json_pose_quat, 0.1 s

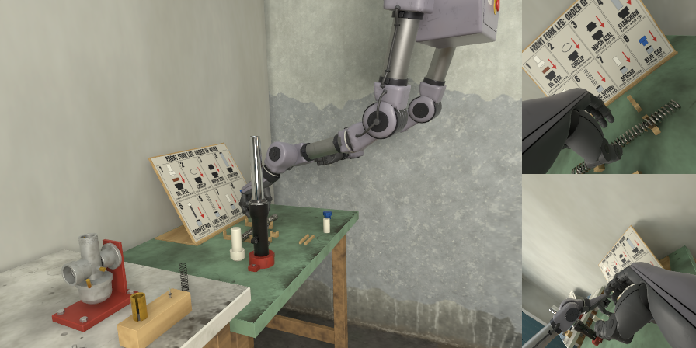R 448 -60 229, -37 93 0, 93 37 0, 44, tips 15 17 124, 23 76 126, 5 76 125, -11 40 66, -27 37 60. L 513 250 73, 0 0 -100, -98 -18 0, 38, tips 15 -20 124, 23 -74 126, 5 -74 126, -11 -40 66, -27 -38 59. Base. Camera -253 1163 415, 62 -76 -18, -78 -62 -6
{"right": {"position": [0.448, -0.060, 0.229], "rotation": [0.583, -0.398, -0.586, -0.398], "gripper": 0.044, "thumb": [0.015, 0.017, 0.124], "index": [0.023, 0.076, 0.126], "middle": [0.005, 0.076, 0.125], "ring": [-0.011, 0.040, 0.066], "little": [-0.027, 0.037, 0.060]}, "left": {"position": [0.513, 0.250, 0.073], "rotation": [0.001, -0.768, 0.640, 0.000], "gripper": 0.038, "thumb": [0.015, -0.020, 0.124], "index": [0.023, -0.074, 0.126], "middle": [0.005, -0.074, 0.126], "ring": [-0.011, -0.040, 0.066], "little": [-0.027, -0.038, 0.059]}, "base": [0.000, 0.000, 0.000]}

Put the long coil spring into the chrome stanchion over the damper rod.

{"right": {"middle": [0.005, 0.076, 0.126], "ring": [-0.012, 0.040, 0.065], "little": [-0.027, 0.037, 0.059]}, "left": {"position": [0.512, 0.251, 0.068], "gripper": 0.039, "index": [0.022, -0.073, 0.126], "middle": [0.005, -0.073, 0.126], "ring": [-0.012, -0.040, 0.065]}}
